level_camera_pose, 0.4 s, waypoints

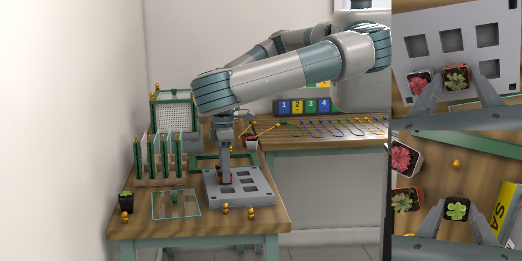R 97 538 1943, 0 100 0, -100 0 -5, 48. L 69 529 1446, 0 100 0, 6 0 -100, 60. Base. Camera 586, -1 25 97, 100 5 0
R524635736500600500400500495048 L517632611500600500506500400060 B500500500

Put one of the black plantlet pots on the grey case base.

R524629735500600500400500495046 L517627611500600500506500400060
